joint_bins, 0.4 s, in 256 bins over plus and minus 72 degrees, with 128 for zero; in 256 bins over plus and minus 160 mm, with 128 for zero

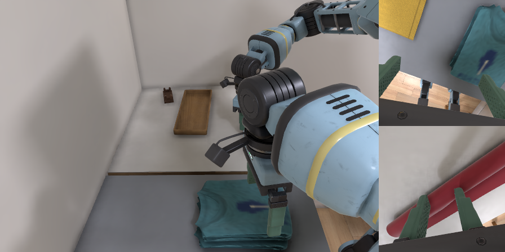R joints 56 76 -58 112 -108 76 -111, 378 -422 42, -1 1 -100, -57 -82 0, 36. L joints 108 26 -84 96 -90 95 -109, 484 92 229, 0 0 -100, 0 -100 0, 110. Torso joints 468. Base. Camera 621 465 656, -5 -83 -56, -99 11 -8

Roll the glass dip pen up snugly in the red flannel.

124 130 126 131 125 123 131 82 128 128 128 128 128 128 128 255 128 128 128 128
